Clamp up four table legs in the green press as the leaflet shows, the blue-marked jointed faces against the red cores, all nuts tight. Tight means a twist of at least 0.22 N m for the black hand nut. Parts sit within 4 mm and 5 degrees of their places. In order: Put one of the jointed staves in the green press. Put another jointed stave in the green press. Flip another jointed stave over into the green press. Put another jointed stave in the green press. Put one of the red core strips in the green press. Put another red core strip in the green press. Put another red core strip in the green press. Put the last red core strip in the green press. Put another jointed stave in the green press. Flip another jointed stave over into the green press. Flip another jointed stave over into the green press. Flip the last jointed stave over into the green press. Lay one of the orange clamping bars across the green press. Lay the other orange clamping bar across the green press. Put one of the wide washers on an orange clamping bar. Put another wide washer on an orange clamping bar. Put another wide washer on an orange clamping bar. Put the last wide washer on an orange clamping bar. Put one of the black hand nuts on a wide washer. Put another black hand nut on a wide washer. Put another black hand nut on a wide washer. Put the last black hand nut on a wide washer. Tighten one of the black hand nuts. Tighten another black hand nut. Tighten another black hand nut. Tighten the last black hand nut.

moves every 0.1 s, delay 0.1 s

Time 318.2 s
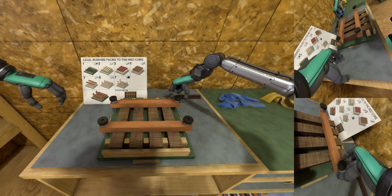C535 R540576354502600499428502570032t515514624i515579625m506544574r490540566l479539559e608541273 L402567327500600500410500456055t515488624i521418626m504419625r487418622l472416609e375549243 E500526

Re498485495 L500500500e500482493
R500500500e498486496 Le501484495
R500499500e498488497 Le501486496
Re498490497 L500499500e501488497
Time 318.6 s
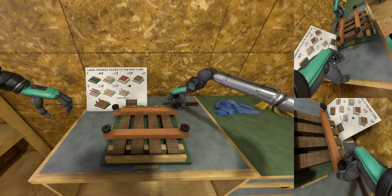C533 R540586358502600499428502570032t515514624i515579625m506544574r490540566l479539559e607545276 L402577331500600500410500456055t515488624i521418626m504419625r487418622l472416609e375552244 E500526

R500499499 Le500490497
L500498500
hold
hold
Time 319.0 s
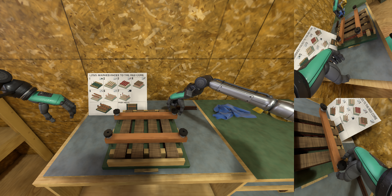C532 R540591360502600499428502570032t515514624i515579625m506544574r490540566l479539559e606547277 L402582333500600500410500456055t515488624i521418626m504419625r487418622l472416609e375553245 E500526

hold
hold
hold
Lt500501500i499499500m500501500
Lt500506501i498493501m500510497r500506498l501501500
